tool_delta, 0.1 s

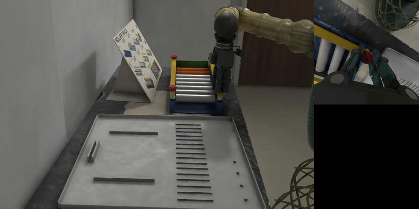R 243 465 1201, 0 100 0, 13 0 -99, 25. Base. Camera 1335, 0 41 91, 100 -1 0

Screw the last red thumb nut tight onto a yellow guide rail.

R500500499500500551475 B500500500
